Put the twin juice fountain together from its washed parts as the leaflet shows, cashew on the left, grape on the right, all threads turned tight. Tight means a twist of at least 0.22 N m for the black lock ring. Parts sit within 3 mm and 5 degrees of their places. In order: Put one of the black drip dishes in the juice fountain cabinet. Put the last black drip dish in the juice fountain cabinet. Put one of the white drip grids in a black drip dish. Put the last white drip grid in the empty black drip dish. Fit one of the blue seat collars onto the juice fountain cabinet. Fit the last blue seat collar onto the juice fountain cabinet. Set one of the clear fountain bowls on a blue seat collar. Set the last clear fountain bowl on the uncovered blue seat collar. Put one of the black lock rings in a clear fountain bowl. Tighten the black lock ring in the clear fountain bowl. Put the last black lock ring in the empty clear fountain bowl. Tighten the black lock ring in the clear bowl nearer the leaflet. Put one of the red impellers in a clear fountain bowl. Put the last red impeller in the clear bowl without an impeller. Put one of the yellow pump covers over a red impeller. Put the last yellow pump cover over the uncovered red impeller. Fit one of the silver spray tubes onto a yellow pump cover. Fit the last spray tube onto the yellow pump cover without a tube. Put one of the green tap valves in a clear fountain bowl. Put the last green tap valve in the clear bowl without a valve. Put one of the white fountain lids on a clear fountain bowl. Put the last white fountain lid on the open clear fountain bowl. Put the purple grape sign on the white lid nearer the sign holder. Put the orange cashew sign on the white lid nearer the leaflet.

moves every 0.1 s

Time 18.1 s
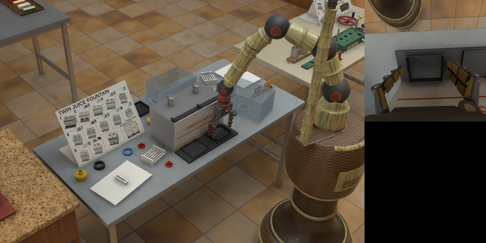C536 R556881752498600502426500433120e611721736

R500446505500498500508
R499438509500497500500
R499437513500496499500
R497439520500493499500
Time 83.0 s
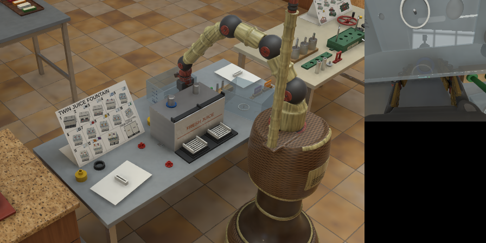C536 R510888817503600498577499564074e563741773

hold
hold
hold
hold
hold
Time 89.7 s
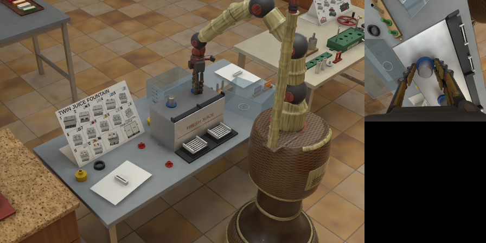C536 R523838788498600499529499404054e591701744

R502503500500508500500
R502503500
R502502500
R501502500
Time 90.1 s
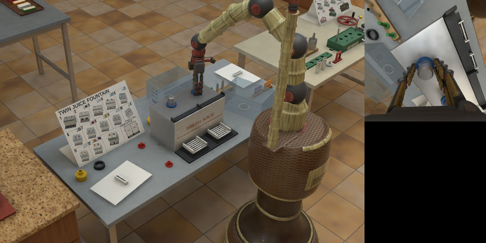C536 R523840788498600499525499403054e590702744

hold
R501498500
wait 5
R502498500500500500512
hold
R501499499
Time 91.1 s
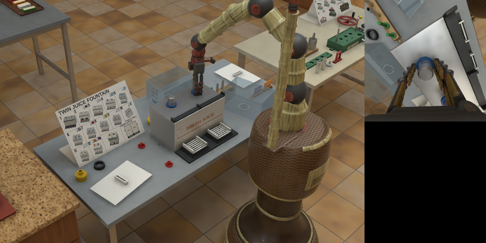C536 R523840788498600499525499403054e590702744

R501499499
hold
hold
hold
hold
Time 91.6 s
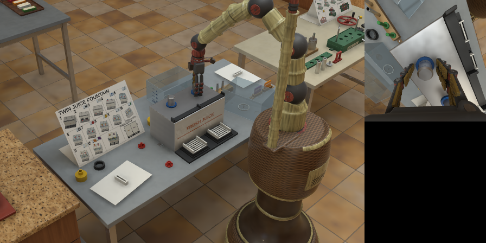C536 R523840788498600499525499403066e590702744

R502489500
R502477500
R502461500
R500453502
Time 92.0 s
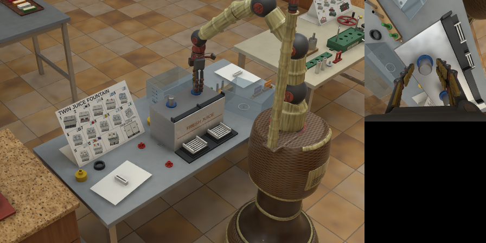C536 R524832788498600499525499403066e594698741

R494454513500496500500
R487466526500491500460
R480491540500486499500
R476512548500484499500
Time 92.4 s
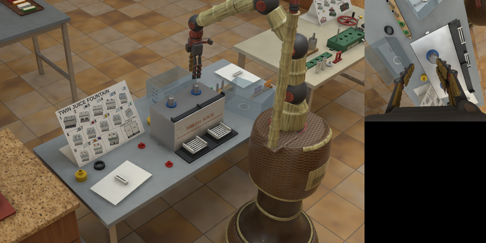C536 R518818798498600499536500407066e593698744

R475524550500483499500
R475525549502483501500
R477527545502484501500
R480530541502485501500
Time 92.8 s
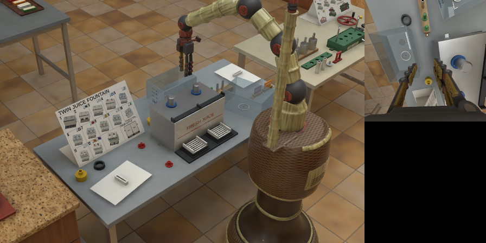C536 R507830818500600498558498419045e579711760

R486534531502489501500
R492536519502494501500
R497528508
R500519502501499501500
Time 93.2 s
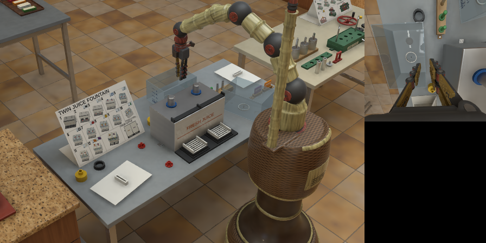C536 R502844828500600499567499425026e572722768

R502509500
hold
hold
hold
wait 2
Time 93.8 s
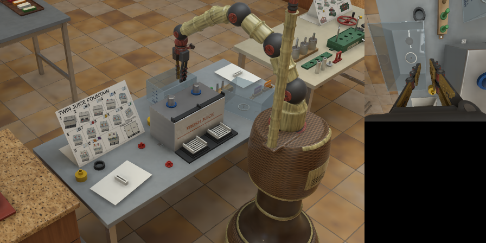C536 R502847828500600499567500426026e571723769

hold
R502508500
R503519500501500500500
R503530500
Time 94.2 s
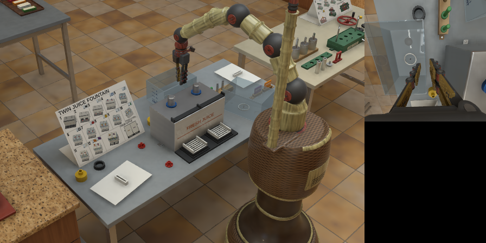C536 R502853828500600500567500426026e570725770

R502534500
R502536500
R501532500
R502525500
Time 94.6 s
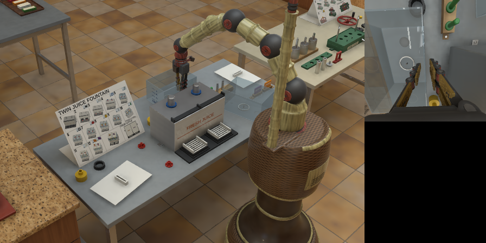C536 R502868828500600500567500426026e566733773

R502517500
R501507500
hold
R501498499
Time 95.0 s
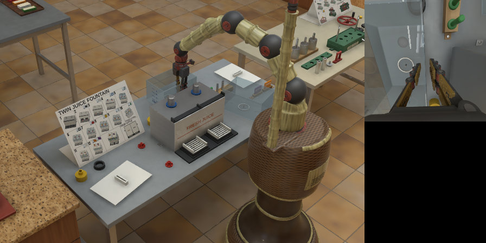C536 R502871828500600500567500426026e565736774

R502498499500500501474
hold
R501498500500500500500
hold
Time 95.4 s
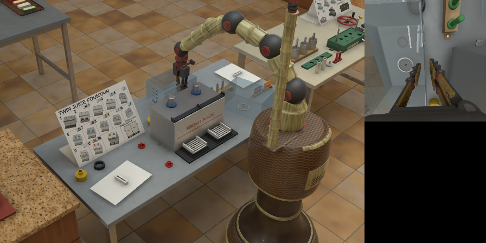C536 R503872828500600500567500426025e565736774

hold
hold
hold
hold
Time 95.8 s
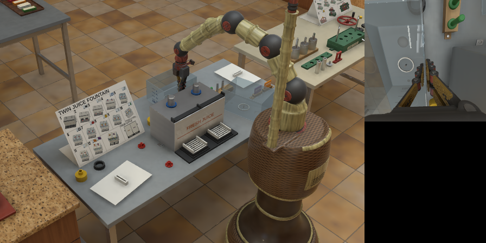C536 R502872828500600500567500426003e565736774

R502498500
hold
hold
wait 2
R501488500
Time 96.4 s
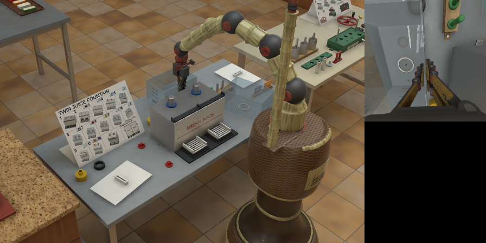C536 R503872828500600500567500426002e565736774

R501477500
R501462499501499501500
R501451498502498502500
R502445493501496501500
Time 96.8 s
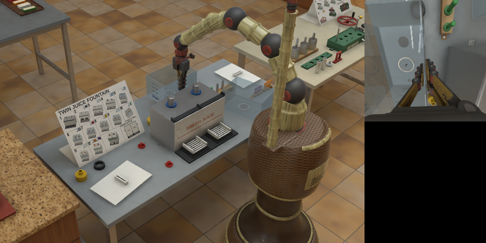C536 R503859827500600500568499427003e569728771

R503447489501493501500
R503450487501491501500
R504452484501489501500
R505453483501488501500
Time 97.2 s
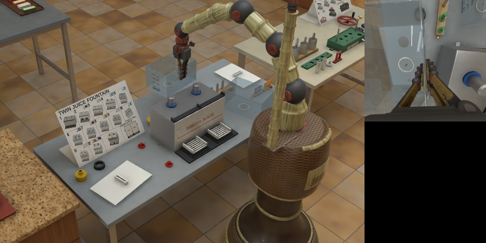C536 R504839822501600499577499436003e575717763

R505453481501488502500
R505454479501487502500
R506456477501485502500
R507460474501483501500
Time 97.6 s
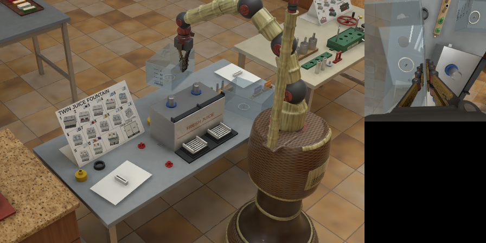C536 R506821813500600499589500453003e582706754

R507463471501482501500
R507467467500480501500
R508471465500478502500
R509475464500476502500
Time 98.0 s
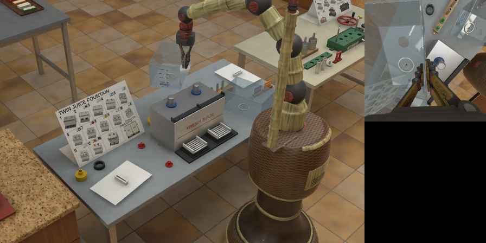C536 R509808799500600499598500482003e590698744

R509477463500476502500
R509479462500476502500
R509481461500475502500
R509483461500475501500
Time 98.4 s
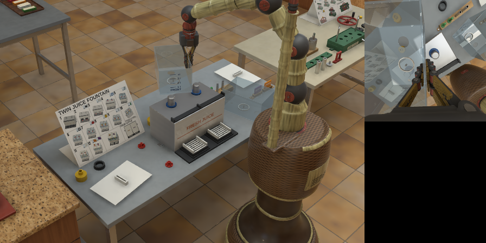C536 R512801783500600500598500520003e598692735

R509484461500475501500
R509487460499475502500
R510491460499475502500
R509503466499479502500
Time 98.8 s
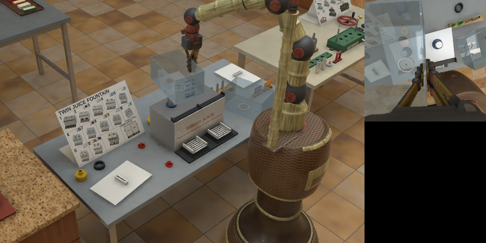C536 R516796766500600500583500555003e606689727

R506514473499484501500
R503518485498491501500
R502515495
R502507500
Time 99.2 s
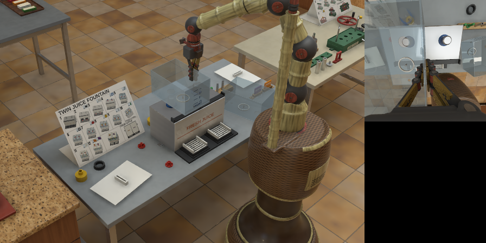C536 R517804759500600500574500567003e606690725

R502500500
R502496499499499502500
hold
R501496500498500502500
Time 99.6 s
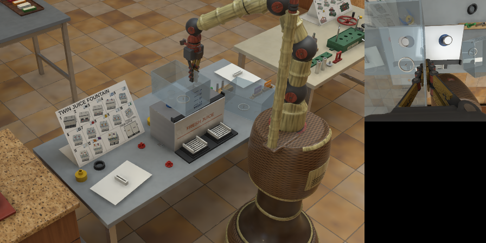C536 R518805759500600500573500568003e606690725

hold
hold
hold
R502497499499500502500
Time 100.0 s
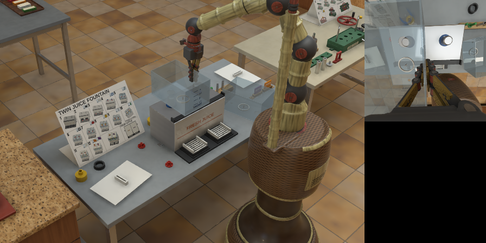C536 R517805759500600499574501567003e606690725

hold
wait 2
R501496500
hold
hold
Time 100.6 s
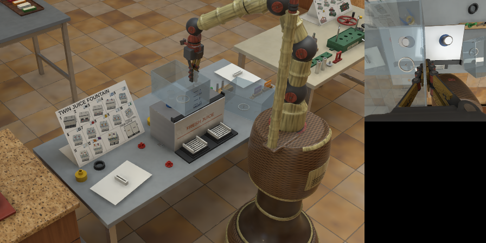C536 R517805759499600499574501567003e607690725

R502504499498500502500
R503513499
R503519500498500502500
R502519500
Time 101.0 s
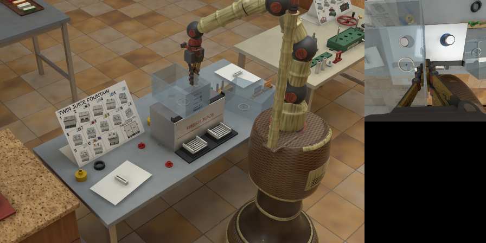C536 R518811759498600498574503567003e605691726

R502517500
R502513499
R502505499
hold
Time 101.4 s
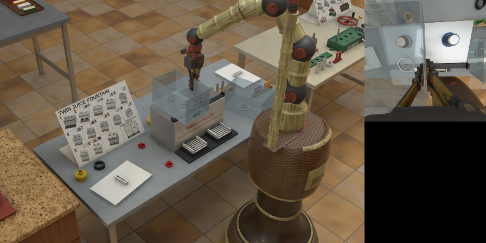C536 R518818759498600498574503567003e602692727

R501495500
hold
R501497500
R501499500
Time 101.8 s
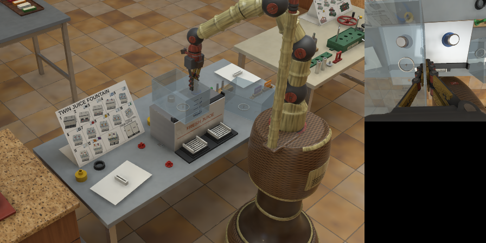C536 R518818759498600498574503567003e602692727

R501501500
R501502500
R501502500
R502502499
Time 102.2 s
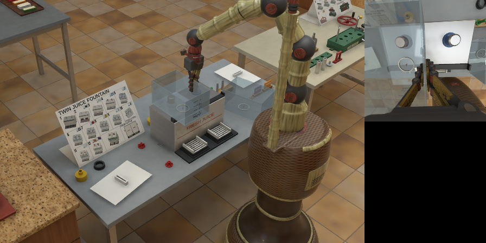C536 R518820759498600498574503567003e601693728

R502501499
R502501499
R501500500
R501499500
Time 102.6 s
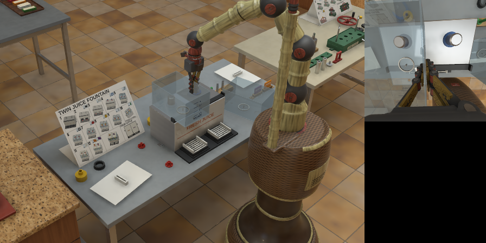C536 R518822759498600498574503567003e600693728

hold
hold
hold
R502499500500500500510
R502499500500500500508
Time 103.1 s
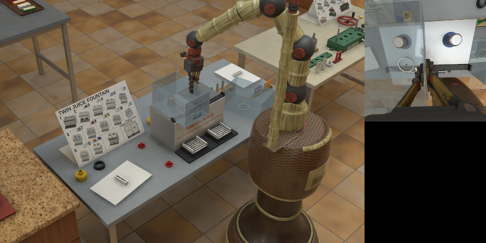C536 R518822759499600498574502567003e600693728

hold
hold
hold
hold
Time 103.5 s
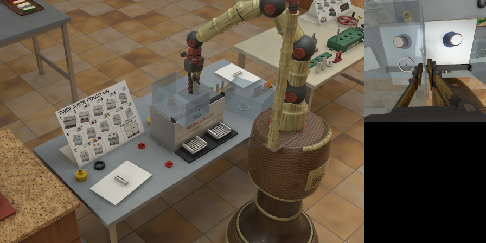C536 R518822759498600498574503567014e600693728

hold
hold
R501488500
R501475500
R502458500
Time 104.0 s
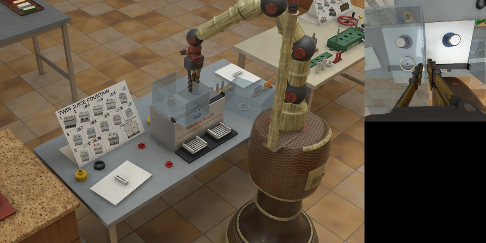C536 R518818759498600498574503567014e602692727

R503448500500502500500
R505445501500508500500
R507451503500516500512
R512469507500528499500
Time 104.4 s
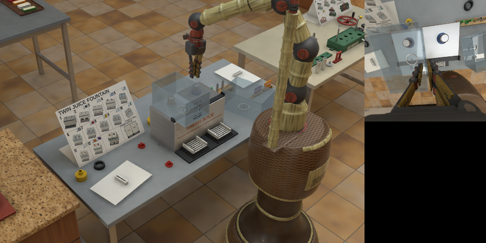C536 R519796759497600498581503558014e612688724

R517490510499538498500
R518504511499542498500
R518508510499543499500
R519509510500543499500
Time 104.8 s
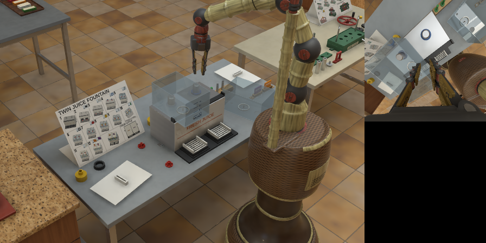C536 R526796764498600498600502502026e615687723

R519509509500543499500
R519509509500543499500
R519509510499543499500
R518509511499543499500
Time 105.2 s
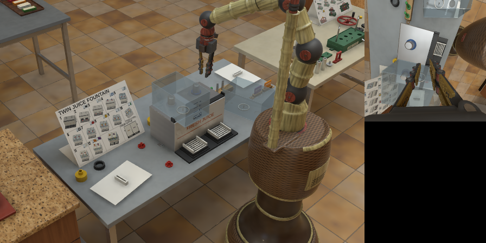C536 R533801768499600498581500442026e618687723

R518509510500543499500
R518509510500542499500
R519509509500542499500
R519509510500543499500
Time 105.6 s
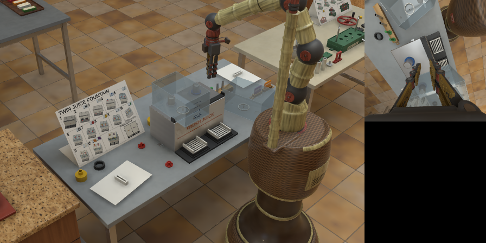C536 R541805772499600498530499405026e620687723

R518509510500543499500
R519509510500543499500
R519509510500543499500
R518509510500543499500
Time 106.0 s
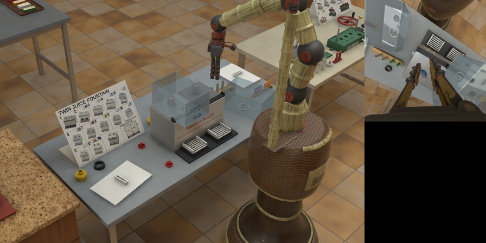C536 R548810777500600499467498406026e621687724

R518509510500543499500
R518509510500542499500
R519509510500542500500
R519509509500543500500
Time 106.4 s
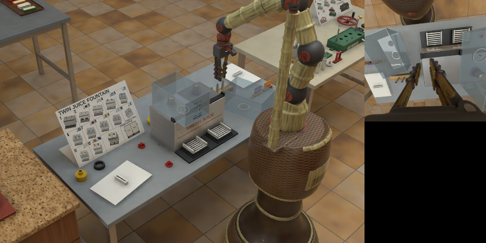C536 R555815781500600498417499444026e622688725

R519509509500543499500
R518509510500543499500
R518510510500543499500
R518509510500543500500
